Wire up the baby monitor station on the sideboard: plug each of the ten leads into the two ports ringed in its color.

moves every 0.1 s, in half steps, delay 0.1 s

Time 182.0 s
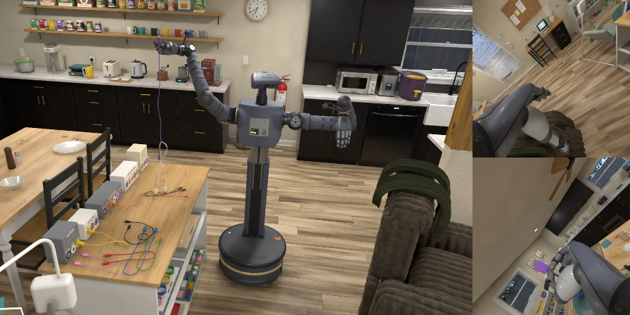C525 R398572761471487405405489530000t517537607i519553608m507545563r489543556l478542551e463643755 L646685706500600500516500599096t515512623i521394624m504394625r487393622l472396602e684686782

hold
R500500500
hold
hold
hold
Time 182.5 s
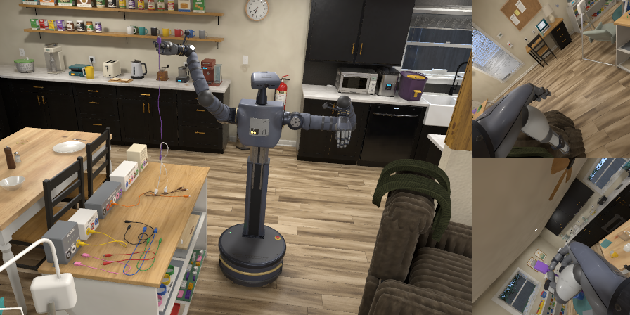C525 R398572761471487405405489530000t517537607i519553608m507545563r489543556l478542551e463643754 L646684706500600500516500599096t515512623i521394624m504394625r487393622l472396602e684686782

hold
hold
hold
hold
hold
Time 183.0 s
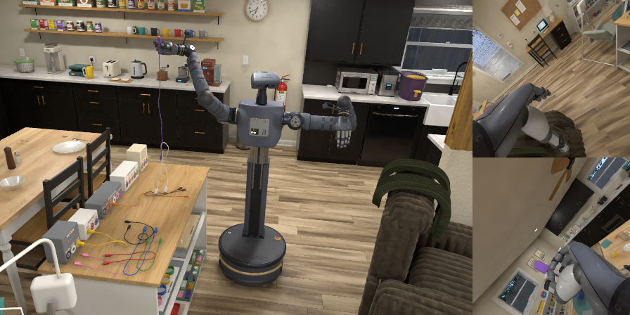C525 R398572761471487405405489530000t517537607i519553608m507545563r489543556l478542551e463643754 L646684706500600500516500599096t515512623i521394624m504394625r487393622l472396602e684686782

hold
R503500508502504499500
R509500518501510497500
R518500534500518493500
R527498544501524490500
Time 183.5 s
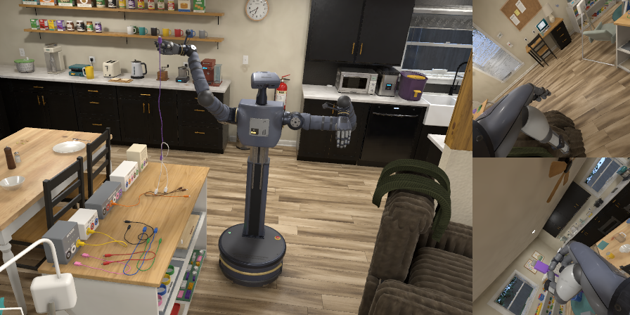C525 R399573764467488407407490535000t517537607i519553608m507545563r489543556l478542551e463643754 L646684706500600500516500599096t515512623i521394624m504394625r487393622l472396602e684686782

R532498556502530492500
R534498562501532494500
R534500562499532496500t501505497i501495497r500500499
R532500563498530497500t501506496
R531500561499528498500
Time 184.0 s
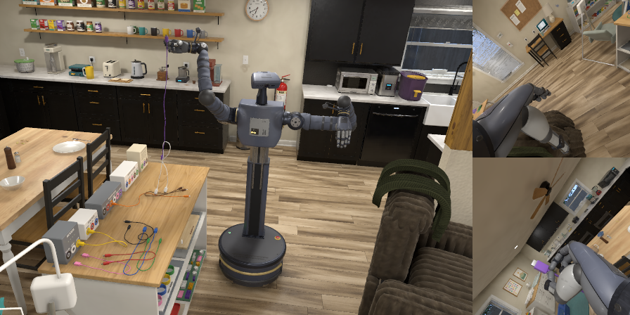C525 R407572779442491419419496559000t517537607i519553608m507545563r489543556l478542551e464642755 L646685706500600500516500599096t515512623i521394624m504394625r487393622l472396602e684686782

R531500561498526501500t501505497
R530500557497522502500
R527498552497518502500t501504498i501496498
R518498538497512502500t501503498i501497498m500500502r500500502l501499502e491496508
R511512524498508504500m500499503r500499503l501499503
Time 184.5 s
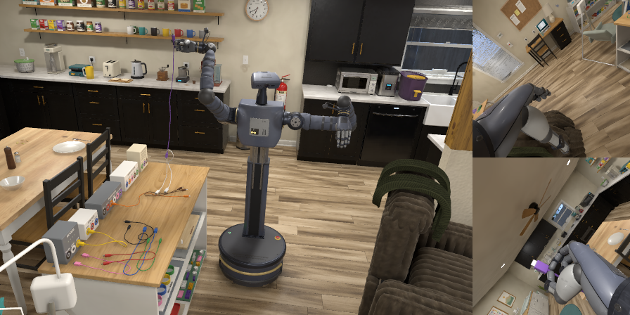C525 R414572795427488433433497574000t517537606i519553608m507545563r490543556l478542551e464640756 L646685706500600500516500599096t515512623i521394624m504394625r487393622l472396602e684686782

R504582509m500499503r500499503l501499503
R498640501m500499503r500499502
R497548495
R498404497t500504498i500496498m500500501e510438534
R505378504i500497498m500501499r500500499e513420544
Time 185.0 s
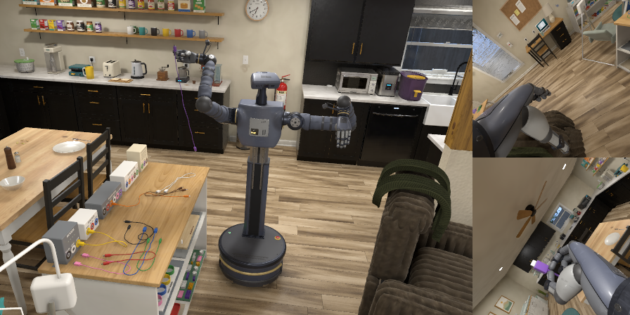C525 R414584796425487435435496576000t518536606i519553608m507544567r490542559l479541554e461650751 L645684706500600500516500599096t515512623i521394624m504394625r487393622l472396602e684686782

R509440513
Ri501496497m500500498l500500499
Rt501505498i501495497m500500498r500501498
Rm500500498l500501498
Rt501506497m500501498r500501498
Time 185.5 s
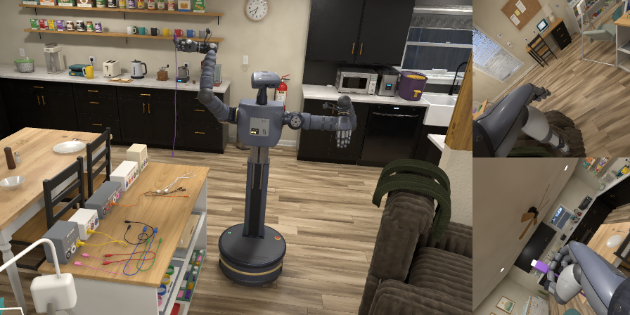C525 R415572797425487435435496576000t517537606i519553608m507544565r490542558l478541553e462640757 L646685706500600500516500599096t515512623i521394624m504394625r487393622l472396602e684686782

hold
Rt501504498i501496498
Rt501503498i501497498m500500501
R503498501m500499502r500499502l501499501
R501500502m500499503l501499502
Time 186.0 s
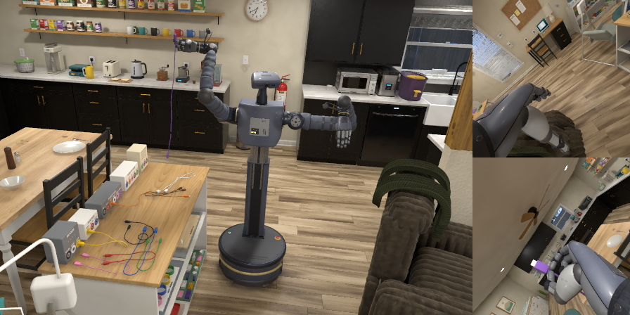C525 R415572798425487435435497576000t518536606i519553608m507545564r490543557l478542552e462640756 L646684706500600500516500599096t515512623i521394624m504394625r487393622l472396602e684686782

R501500502t500503499r500499503
hold
hold
hold
hold
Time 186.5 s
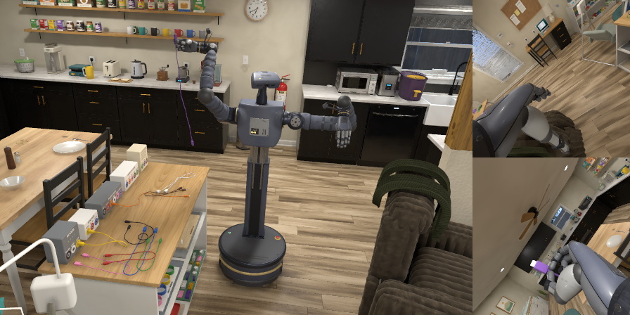C525 R415572798425487435435497576000t518536607i519553608m507544566r490541560l479541554e462640757 L646684706500600500516500599096t515512623i521394624m504394625r487393622l472396602e684686782

hold
hold
hold
hold
Rm500500501l500499501
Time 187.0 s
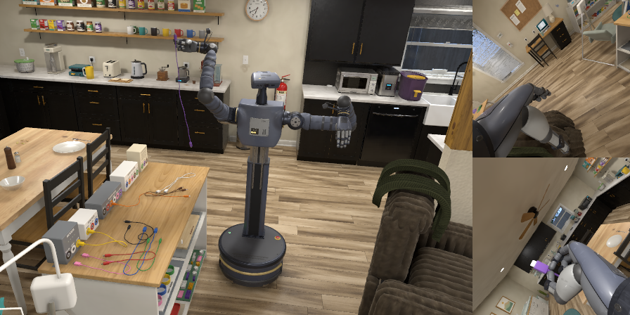C525 R415572798425487435435497576000t518536607i519553608m507544566r490541560l479541554e462640757 L646684706500600500516500599096t515512623i521394624m504394625r487393622l472396602e684686782

hold
hold
hold
hold
hold
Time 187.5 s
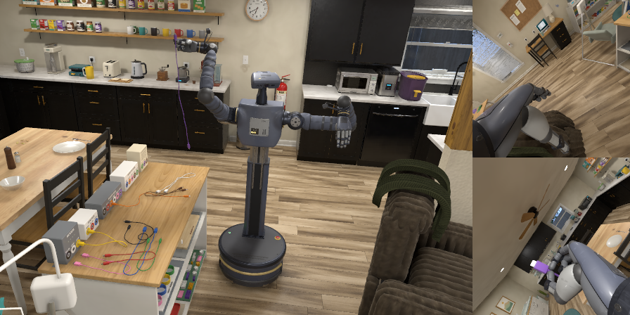C525 R415572798425487435435497576000t518536607i519553608m507544567r490541560l478540555e462640757 L646684706500600500516500599096t515512623i521394624m504394625r487393622l472396602e684686782

hold
hold
hold
hold
hold
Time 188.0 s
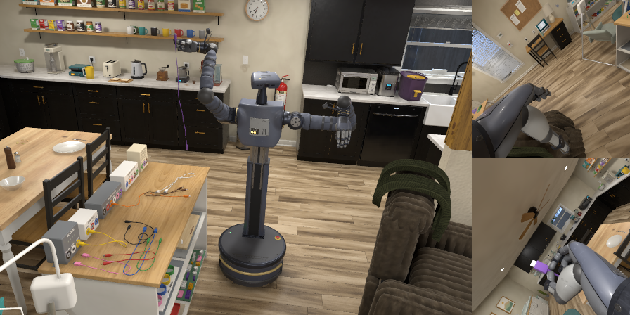C525 R415572798425487435435497576000t518536607i519553608m507544567r490541560l478540555e462640757 L646684706500600500516500599096t515512623i521394624m504394625r487393622l472396602e684686782

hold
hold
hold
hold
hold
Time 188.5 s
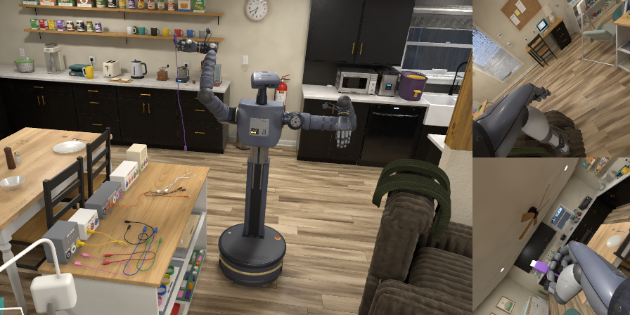C525 R415572798425487435435497576000t518536607i519553608m507544567r490541560l478540555e462640757 L646684706500600500516500599096t515512623i521394624m504394625r487393622l472396602e684686782

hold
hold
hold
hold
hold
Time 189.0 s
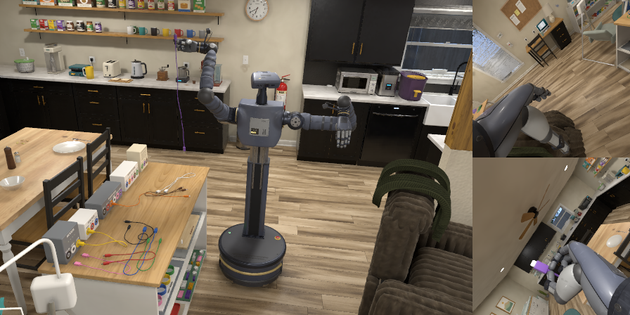C525 R415572798425487435435497576000t518536607i519553608m507544567r490541560l478540555e462640757 L646684706500600500516500599096t515512623i521394624m504394625r487393622l472396602e684686782

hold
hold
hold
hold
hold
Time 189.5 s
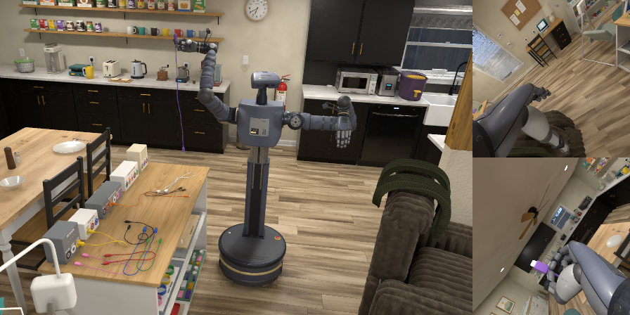C525 R415572798425487435435497576000t518536607i519553608m507544567r490541560l478540555e462640757 L646684706500600500516500599096t515512623i521394624m504394625r487393622l472396602e684686782

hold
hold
Rt501503498i500498499
hold
hold
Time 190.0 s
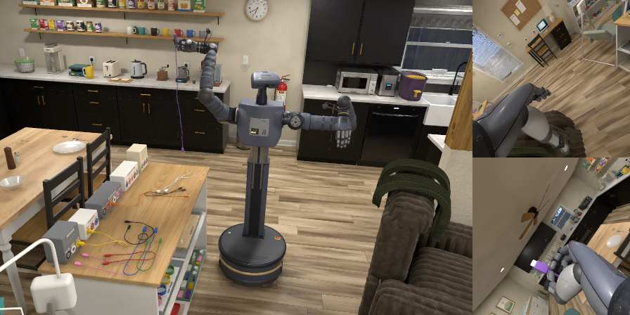C525 R415572798425487435435497576000t518536606i519553608m507544567r490541560l478540555e462640757 L646684706500600500516500599096t515512623i521394624m504394625r487393622l472396602e684686782

hold
hold
hold
hold
hold
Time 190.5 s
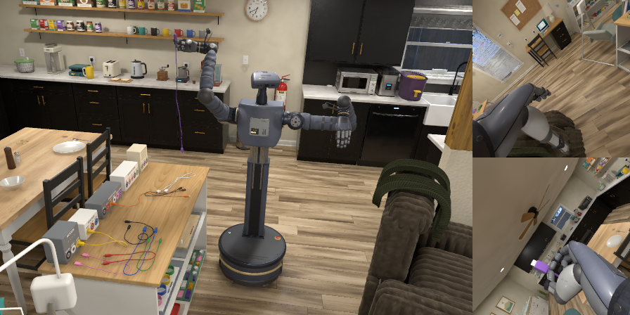C525 R415572798425487435435497576000t518537606i519553608m507544567r490541560l478540555e462640757 L646684706500600500516500599096t515512623i521394624m504394625r487393622l472396602e684686782

hold
hold
hold
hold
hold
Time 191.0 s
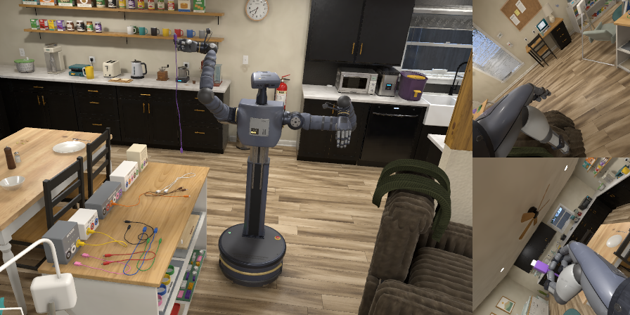C525 R415572798425487435435497576000t518537606i519553608m507544567r490541560l478540555e462640757 L646684706500600500516500599096t515512623i521394624m504394625r487393622l472396602e684686782

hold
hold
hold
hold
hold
